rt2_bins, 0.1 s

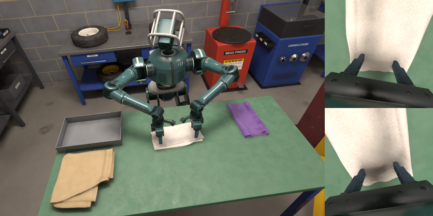R 481 -160 843, 0 1 -100, 100 -6 0, 75. L 485 61 843, 0 0 -100, -100 7 0, 74. Base. Camera 1258 -248 1823, -72 11 -69, 19 98 -5

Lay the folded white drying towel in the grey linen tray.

0 128 128 127 128 128 128 82 128 128 127 128 128 128 83 128 128 128
